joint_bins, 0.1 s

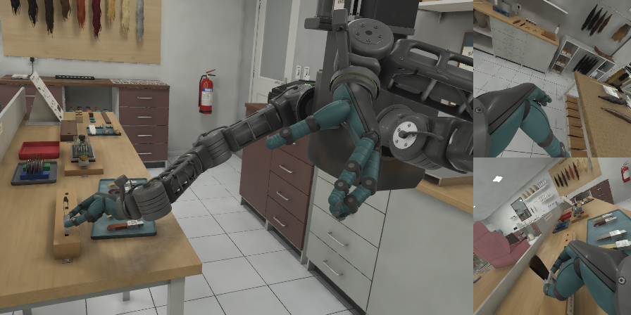R joints 61 8 -77 65 -8 -92 168, 734 -100 78, 88 1 -47, 2 -100 1, 12, tips 15 29 124, 15 67 125, 6 45 62, -10 43 56. L joints 17 100 11 131 -113 101 -16, 452 456 380, 81 1 -59, 25 -91 33, 96, tips 15 12 123, 21 -106 124, 4 -106 125, -13 -107 122. Torso joints 538. Base. Camera 692 826 512, -36 -89 -28, -93 36 8

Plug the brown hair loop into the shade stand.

128 129 128 129 128 128 128 0 128 128 128 128 128 128 128 128 128 128 128 128 128 128 128 128 128 128 128 255 128 128 128 128 128 128 128 128 128 128 128 128 128 128 128 128
